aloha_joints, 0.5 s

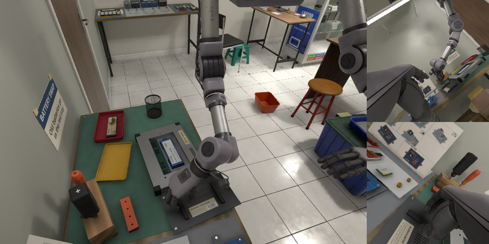R joints 16 -1 51 -44 -61 93, 501 -358 43, 2 -2 -100, 29 -96 2, 31, tips 15 24 124, 23 70 125, 5 70 125, -11 40 67, -27 37 60. L joints 33 8 42 85 -93 -105, 508 104 161, 0 -68 -73, 0 73 -68, 96, tips 15 12 123, 26 -105 124, 5 -106 125, -16 -106 122, -40 -102 103. Torso joints 649. Base. Camera 827 -394 688, -75 9 -66, 12 99 0
[0.573, 0.135, 0.736, 1.491, -1.623, -1.841, 1.00, 0.015, 0.012, 0.123, 0.026, -0.105, 0.124, 0.005, -0.106, 0.125, -0.016, -0.106, 0.122, -0.040, -0.102, 0.103, 0.277, -0.018, 0.887, -0.760, -1.072, 1.625, 0.33, 0.015, 0.024, 0.124, 0.023, 0.070, 0.125, 0.005, 0.070, 0.125, -0.011, 0.040, 0.067, -0.027, 0.037, 0.060, 0.649, 0.000, 0.000, 0.000]

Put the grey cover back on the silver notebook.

[0.572, 0.135, 0.737, 1.491, -1.625, -1.840, 1.00, 0.015, 0.012, 0.123, 0.026, -0.105, 0.124, 0.005, -0.106, 0.125, -0.016, -0.106, 0.122, -0.040, -0.102, 0.103, 0.334, -0.007, 0.731, -0.741, -1.001, 1.667, 0.33, 0.015, 0.023, 0.125, 0.022, 0.070, 0.126, 0.005, 0.069, 0.125, -0.011, 0.040, 0.066, -0.027, 0.037, 0.060, 0.649, 0.000, 0.000, 0.000]
